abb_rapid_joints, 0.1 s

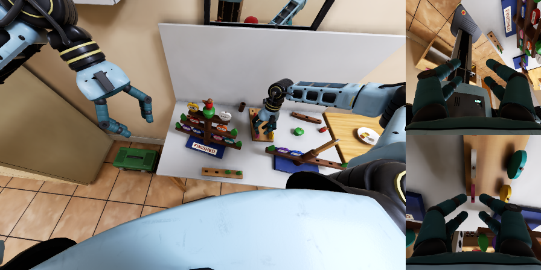R joints 89 71 -118 96 -86 70 -50, 397 -385 88, -18 5 -98, -29 -96 0, 20, tips 19 -18 131, 19 18 131, -19 18 131, -19 -18 131. L joints 92 42 -70 109 -56 105 15, 343 97 390, -37 -20 -91, 48 -88 0, 43, tips 19 29 131, 19 -30 131, -19 -30 131, -19 29 131. Torso joints 778. Base. Head -14 60. Camera 119 -17 661, 48 -12 -87, -24 -97 0
T_ROB_R: MoveAbsJ [89.3,71.3,-117.8,96.2,-86.0,69.7,-50.4], vmax, fine, tool0;
T_ROB_R: g_MoveTo 19.7;
T_ROB_R: Set_thumb [18.6,-18.2,130.9];
T_ROB_R: Set_index [18.6,17.6,130.7];
T_ROB_R: Set_middle [-18.6,17.7,130.6];
T_ROB_R: Set_ring [-18.6,-18.4,131.1];
T_ROB_L: MoveAbsJ [92.1,41.6,-70.0,108.6,-55.7,104.6,15.4], vmax, fine, tool0;
T_ROB_L: g_MoveTo 42.7;
T_ROB_L: Set_thumb [18.6,29.3,131.0];
T_ROB_L: Set_index [18.6,-29.6,131.2];
T_ROB_L: Set_middle [-18.6,-29.7,131.0];
T_ROB_L: Set_ring [-18.6,29.1,130.7];
Set_torso [778.2];
Set_base [0.0,0.0,0.0];
Set_head [-13.9,60.1];

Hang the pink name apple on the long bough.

T_ROB_R: MoveAbsJ [88.0,70.7,-117.8,95.6,-86.5,67.6,-48.7], vmax, fine, tool0;
T_ROB_R: g_MoveTo 19.2;
T_ROB_R: Set_index [18.6,17.1,130.7];
T_ROB_R: Set_middle [-18.6,17.8,130.6];
T_ROB_R: Set_ring [-18.6,-18.5,131.0];
T_ROB_L: MoveAbsJ [92.1,41.6,-70.0,108.7,-55.7,104.6,15.4], vmax, fine, tool0;
T_ROB_L: g_MoveTo 42.9;
T_ROB_L: Set_index [18.6,-29.7,131.1];
T_ROB_L: Set_middle [-18.6,-29.2,131.4];
T_ROB_L: Set_ring [-18.6,28.8,130.7];
